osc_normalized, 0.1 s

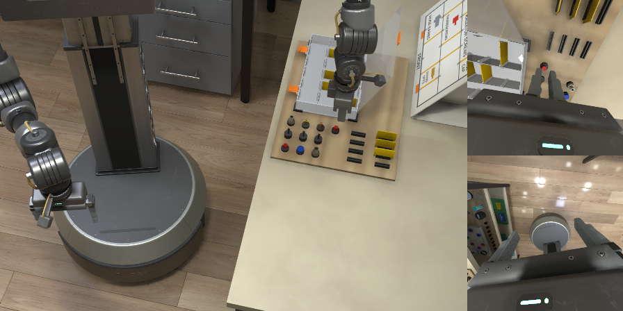R 519 -52 157, 0 0 -100, 0 -100 0, 110. L 210 651 88, 2 4 -100, 95 -30 0, 15. Base. Camera 1341 258 1554, -57 5 -82, 8 100 1

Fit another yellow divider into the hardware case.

[0.000, 0.000, 0.000, 0.000, 0.000, 0.000, -1.00, 0.102, 0.091, -0.004, 0.000, 0.000, 0.000, 0.73, 0.000, 0.000, 0.000]
